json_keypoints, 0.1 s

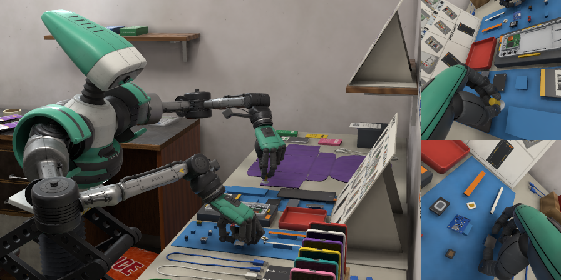R 577 -197 4, 0 1 -100, 100 1 0, 14, tips 18 27 106, 17 68 108, 6 44 74, -10 40 66, -21 39 60. L 562 163 73, 0 -1 -100, -57 82 0, 4, tips 15 -36 125, 25 -55 126, 6 -56 125, -10 -43 56, -22 -41 51. Base. Camera 907 -1483 614, -29 92 -25, 96 29 -2
{"right": {"points": [576.8, -198.4, 124.4, 560.3, -197.6, 4.3, 594.4, -197.3, 4.5], "thumb": [17.5, 26.5, 106.1], "index": [17.2, 67.5, 107.7], "middle": [6.5, 43.6, 74.3], "ring": [-9.9, 40.1, 66.2], "little": [-21.3, 39.3, 59.6]}, "left": {"points": [562.3, 163.9, 192.8, 555.1, 173.2, 72.8, 568.8, 153.4, 72.8], "thumb": [15.3, -36.2, 124.7], "index": [24.9, -55.0, 125.7], "middle": [5.9, -55.8, 125.2], "ring": [-10.1, -43.4, 55.7], "little": [-21.9, -41.4, 50.8]}, "base": [0.0, 0.0, 0.000]}

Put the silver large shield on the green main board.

{"right": {"points": [576.8, -198.2, 124.3, 562.1, -197.4, 4.2, 592.6, -197.1, 4.4], "thumb": [17.5, 29.5, 106.1], "index": [17.7, 63.5, 107.7], "middle": [6.4, 43.9, 74.9], "ring": [-10.0, 39.4, 66.1], "little": [-20.6, 39.3, 59.6]}, "left": {"points": [562.3, 163.9, 192.7, 556.3, 171.5, 72.7, 567.7, 155.0, 72.7], "thumb": [17.7, -48.2, 120.9], "index": [22.4, -46.5, 122.7], "middle": [5.7, -50.6, 122.4], "ring": [-10.4, -43.0, 55.7], "little": [-21.2, -40.6, 51.6]}, "base": [-0.1, 0.0, 0.000]}
